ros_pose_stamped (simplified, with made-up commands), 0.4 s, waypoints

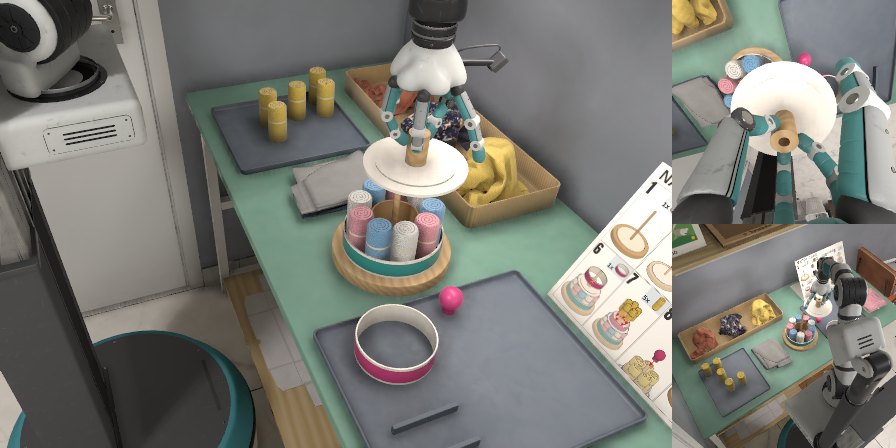R 536 -299 1107, 0 -1 -100, -96 -29 0, 27, tips 0 -21 146, 89 -29 145, 13 18 146, -13 18 146, -89 -29 145. Base. Camera 91 -933 1574, 34 69 -65, 91 -42 3
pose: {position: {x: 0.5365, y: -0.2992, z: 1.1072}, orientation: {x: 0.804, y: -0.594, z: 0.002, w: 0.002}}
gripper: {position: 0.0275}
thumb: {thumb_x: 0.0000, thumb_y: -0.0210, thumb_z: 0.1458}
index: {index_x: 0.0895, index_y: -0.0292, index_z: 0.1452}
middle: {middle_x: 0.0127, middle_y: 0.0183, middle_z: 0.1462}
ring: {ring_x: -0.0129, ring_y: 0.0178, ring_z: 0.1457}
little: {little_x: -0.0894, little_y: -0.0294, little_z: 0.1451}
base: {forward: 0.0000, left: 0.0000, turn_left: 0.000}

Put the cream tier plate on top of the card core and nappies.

pose: {position: {x: 0.5642, y: -0.2195, z: 1.1092}, orientation: {x: 0.805, y: -0.594, z: -0.002, w: -0.002}}
gripper: {position: 0.0132}
thumb: {thumb_x: 0.0000, thumb_y: -0.0091, thumb_z: 0.1399}
index: {index_x: 0.0891, index_y: -0.0292, index_z: 0.1454}
middle: {middle_x: 0.0060, middle_y: 0.0093, middle_z: 0.1412}
ring: {ring_x: -0.0068, ring_y: 0.0089, ring_z: 0.1408}
little: {little_x: -0.0889, little_y: -0.0293, little_z: 0.1454}
base: {forward: 0.0001, left: -0.0001, turn_left: 0.000}
